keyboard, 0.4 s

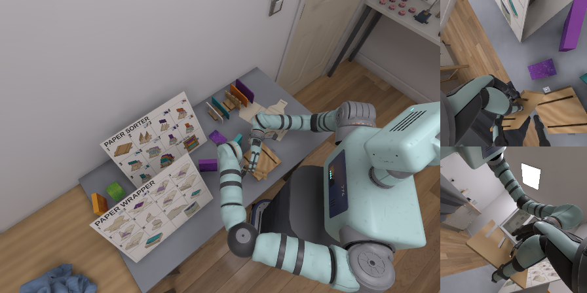R 142 926 378, -20 70 -68, -23 -71 -67, 76, tips 13 -6 105, 21 84 106, 5 83 105. L 106 926 365, 55 69 47, 18 -65 74, 0, tips 13 -33 105, 22 -45 106, 6 -47 105. Base. Camera 1107, 1 89 45, 100 -1 0

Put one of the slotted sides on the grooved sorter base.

R> d6 r25 w23 x1 L> x1
